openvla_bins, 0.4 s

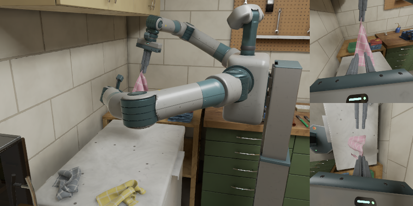R -63 -177 1399, -23 92 32, -88 -34 32, 2. L -124 -27 1308, 24 0 97, 97 8 -24, 21. Base. Camera 665, 1 -95 -30

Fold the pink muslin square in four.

124 124 127 158 130 128 0 126 138 124 139 134 126 51 128 128 128
